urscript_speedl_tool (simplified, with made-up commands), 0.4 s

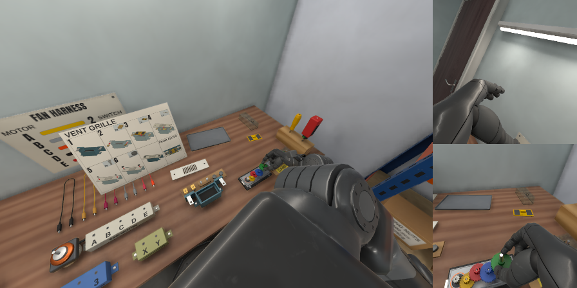R 232 566 390, -56 83 -1, -1 0 100, 12, tips 15 26 124, 16 64 126, 6 44 66, -10 42 59, -21 40 53. L -508 49 50, -33 28 90, 91 33 24, 96, tips 15 12 123, 21 -106 124, 4 -106 125, -13 -107 122, -28 -104 102. Base. Head -42 47. Camera 640, 0 74 68, 100 -1 0

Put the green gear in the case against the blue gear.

right: speedl(in_tool([-0.009, -0.001, 0.013, 0.00, 0.00, 0.00]), a=5)
right: rq_move(255)
right: set_thumb([0.000, 0.000, 0.000])
right: set_index([0.000, 0.000, 0.000])
right: set_middle([0.000, 0.000, 0.000])
right: set_ring([0.000, 0.000, 0.000])
right: set_little([0.000, 0.000, 0.000])
left: speedl(in_tool([0.000, 0.000, 0.000, 0.00, 0.00, 0.00]), a=5)
left: rq_move(0)
left: set_thumb([0.000, 0.000, 0.000])
left: set_index([0.000, 0.000, 0.000])
left: set_middle([0.000, 0.000, 0.000])
left: set_ring([0.000, 0.000, 0.000])
left: set_little([0.000, 0.000, 0.000])
set_base([0.000, 0.000, 0.000])
set_head([0.00, 0.00])
